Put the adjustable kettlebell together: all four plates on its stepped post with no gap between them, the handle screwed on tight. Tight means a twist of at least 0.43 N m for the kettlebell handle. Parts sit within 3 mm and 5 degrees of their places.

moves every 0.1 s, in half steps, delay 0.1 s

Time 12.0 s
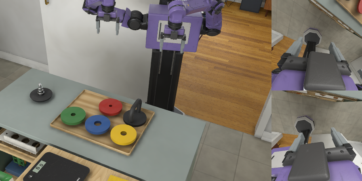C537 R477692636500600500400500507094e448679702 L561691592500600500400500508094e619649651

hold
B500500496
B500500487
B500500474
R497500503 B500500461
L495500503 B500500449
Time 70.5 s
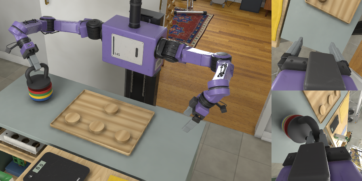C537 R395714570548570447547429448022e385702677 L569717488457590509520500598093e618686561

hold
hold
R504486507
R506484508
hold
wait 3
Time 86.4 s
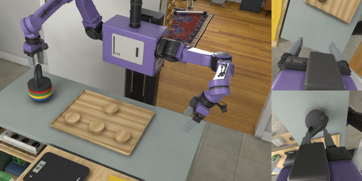C537 R394710573500600500540500592046e436636644 L569717488457590509520500598093e618686561

R498500501500358500500e426522539
R500500500500358500500
R500500500500358500500
R500500500500358500500e436534525
R500500500502358501500
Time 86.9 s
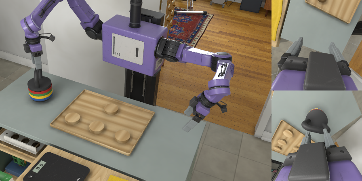C537 R394710573500600500440500580046e421640652 L569717488457590509520500598093e618686561

R500500500500358500500
R500500500500358500500e442544516
R500500500500358500500
R500500500500358500500
R498500499500358500500e452546508
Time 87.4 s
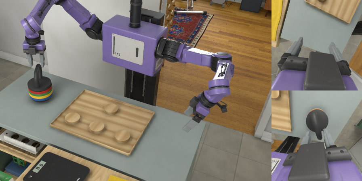C537 R394710573500600500401500488046e409649656 L569717488457590509520500598093e618686561

R500500500500358500500
R499500502500358500500
R499500502500358500500
R500500500500358500500
R500500500500358500500
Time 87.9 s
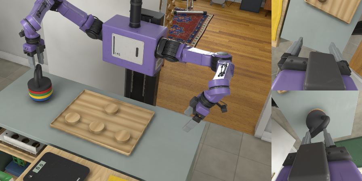C537 R394710573500600500460500408046e400658657 L569717488457590509520500598093e618686561

R500500500499358502500
R500500500500358500500
R500500500500358500500e477542494
R500500500500358500500
R500500500500358500500
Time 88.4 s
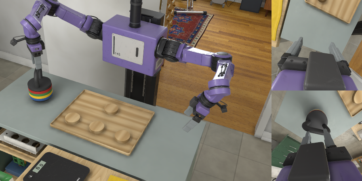C537 R394710573500600500560500420046e395666657 L569717488457590509520500598093e618686561

R500506500500364500500
R500530500500404500500
R499556502500448500494
R499556502
R500540500
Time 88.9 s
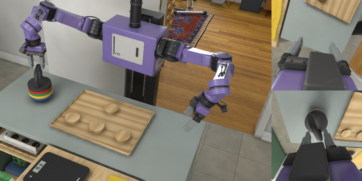C537 R394714573500600500599500490040e391673656 L569717488457590509520500598093e618686561

R500518500
hold
hold
R500500500500502500460
hold
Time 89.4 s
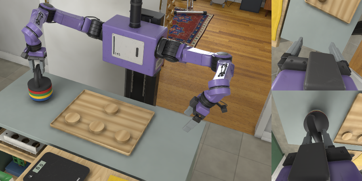C537 R394719573500600500600500492040e390675656 L569717488457590509520500598093e618686561

hold
hold
hold
hold
R504498499500546500500e502496501
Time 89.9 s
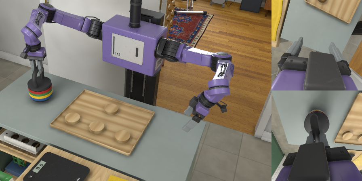C537 R393719573500600500600500491022e390675657 L569717488457590509520500598093e618686561

R504498499500592500500
R504498499500628500500
R504498499500638500500
R502498499500642500500e516466502
R502498501500642500500
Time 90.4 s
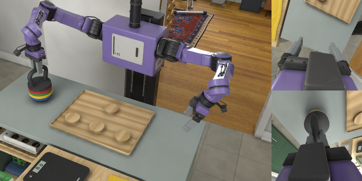C537 R394719573500600500576500435022e392672657 L569717488457590509520500598093e618686561

R502498501500642500500
R502498501500640500500e520464501
R502498501500640500500
R501498502500640500500
R501498502500640500500e528458497
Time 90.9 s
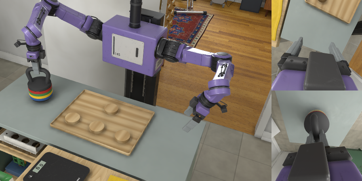C537 R394719573500600500481500402022e396664657 L569717488457590509520500598093e618686561

R501498502500640500500
R501498504500640500500
R503498505500640500500e537456491
R503498505500642500500
R503498505500642500500
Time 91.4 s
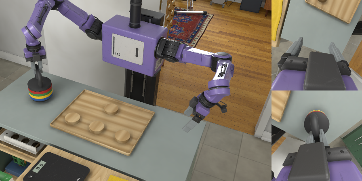C537 R393720573500600499406500467022e403655656 L569717488457590509520500598093e618686561

R505498505500640500500e550456484
R505498505500640500500
R505498505500640500500
R505498505500640500500e560462476
R507498506500640500500
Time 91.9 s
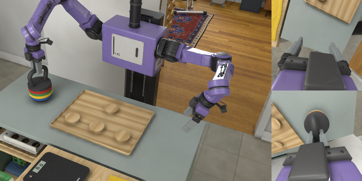C537 R393720573500600500425500566022e414645653 L569717488457590509520500598093e618686561

R507498506500640500500
R507498504500640500500e566472468
R507498504500640500500e565478465
R507498504502640501500e563482463
R507498504502640501500e566486461
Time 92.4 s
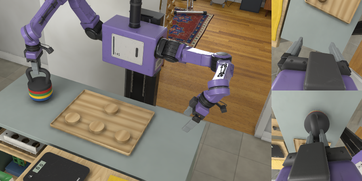C537 R393720573500600499519501598022e427639646 L569717488457590509520500598093e618686561

R508498502502640501500e564490461
R506498502500640500500
R506498502502640501500e573502451
R506496502502632501524
R504496501502594501500e556508461
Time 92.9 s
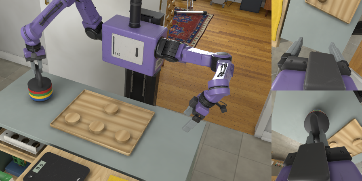C537 R393720573500600499595500532022e440637638 L569717488457590509520500598093e618686561

hold
R500502500500516500500
R498498499
R499468502e519498499
R499438502500492500500e522496504
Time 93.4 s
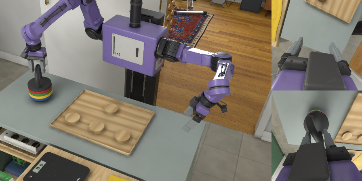C537 R394719573500600500600500491046e447638633 L569717488457590509520500598093e618686561

R502440501499456502500e507492514
R502464499500414500500
R500490500500382500500
R498500501500370500500
R498500501500366500500
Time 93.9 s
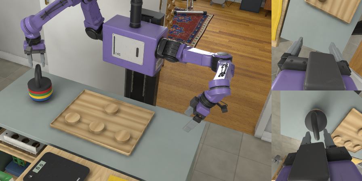C537 R394710573500600500596500529046e446637636 L570717488457590509520500598093e618686561

R500498500500366500500
R502498499500366500500
R500500500500368500500e441504534
R498502499500368500500e430510540
R498500499500366500500
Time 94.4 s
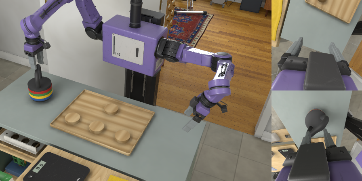C537 R394710573500600500529500596046e436636643 L569717488457590509520500598093e618686561

R500500500500366500500e431520536
R500498500500366500500
R500500500500368500500
R500500500500368500500e438532525
R500500500500368500500
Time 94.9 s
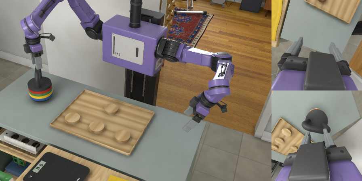C537 R394710573500600500436500577046e422640651 L569717488457590509520500598093e618686561

R499504502500374500500
R498530501500410500500
R499556502500452500494e467526502
R500556500e478518496
R502540499e486512496
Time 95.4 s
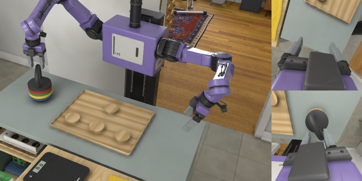C537 R394714573500600500401500510040e411647655 L569717488457590509520500598093e618686561

R500518500
hold
hold
R500500500500500500460
hold
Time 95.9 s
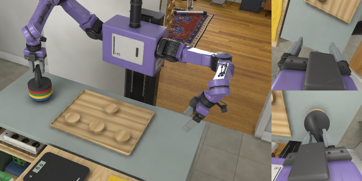C537 R394720573500600500400500509040e409648654 L569717488457590509520500598093e618686561

R504500499500500500500
hold
hold
hold
R504500501500542500500
R504500501500584500500
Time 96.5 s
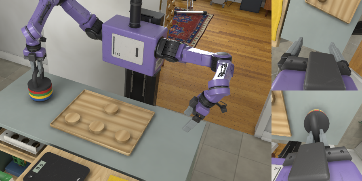C537 R393720573500600500400500509022e410648654 L569717488457590509520500598093e618686561

R504500501500616500500e549466480
R502500501500620500500
R502500501500604500500
R502500501500582500500
R502498501502560501500
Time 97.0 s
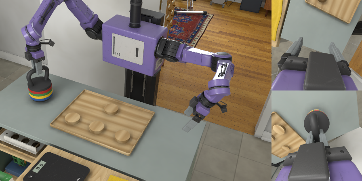C537 R394720573500600499435501576022e418642651 L569717488457590509520500598093e618686561

R501498502502544501500
R501498502502530501500
hold
R501498502500514500500
hold
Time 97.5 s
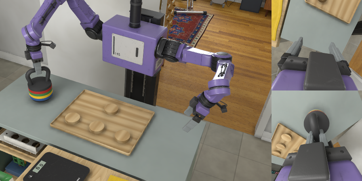C537 R394720573500600500452500588022e423640648 L569717488457590509520500598093e618686561

hold
hold
R502498501500510500540
R502498501500510500540
R499500502500508500537
hold
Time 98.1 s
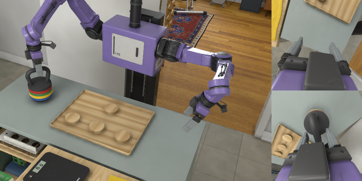C537 R394719573500600500455500589062e423640648 L569717488457590509520500598093e618686561

hold
R500500500
R500488500
R502466501e502498509
R503438503e506492516
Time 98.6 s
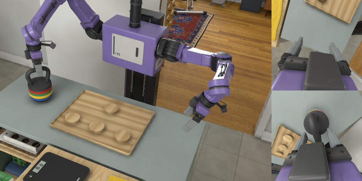C537 R394719573500600500457500590070e423640648 L569717488457590509520500598093e618686561

R506414510e514486524
R514404524e524480535
R528408542e530476551
R538424553e494492571
R536440551e446518579
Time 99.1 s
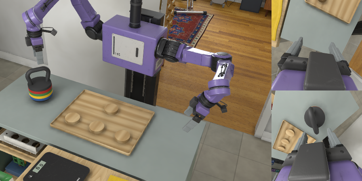C537 R397701578500600499457500590070e427637654 L569717488457590509520500598093e618686561

R523460537e433530565
R507478520e454524535
Re480512511
R502498501
hold
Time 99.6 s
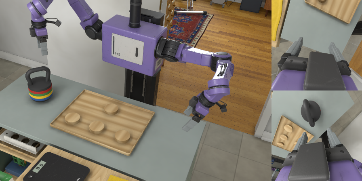C537 R400695584500600500457500590070e419640666 L569717488457590509520500598093e618686561

hold
hold
hold
R498502499
R497504497
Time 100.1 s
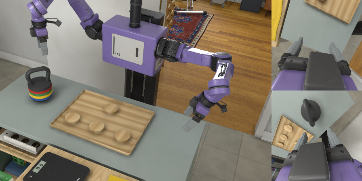C537 R401695584500600500456500590070e419640666 L569717488457590509520500598093e618686561

R496504499
hold
hold
hold
hold
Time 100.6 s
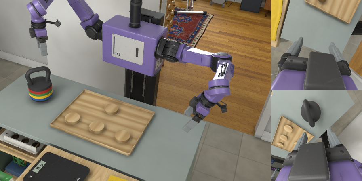C537 R400695584500600500456500590070e418640666 L569717488457590509520500598093e618686561

hold
hold
hold
hold
R500500500
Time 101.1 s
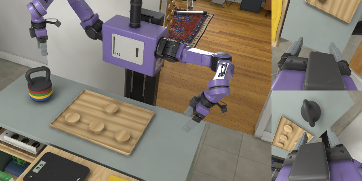C537 R400695584500600500456500590070e418640666 L569717488457590509520500598093e618686561

hold
hold
hold
hold
hold
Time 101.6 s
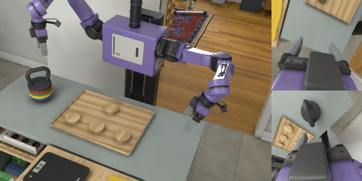C537 R400695584500600500456500590070e418640666 L569717488457590509520500598093e618686561

done
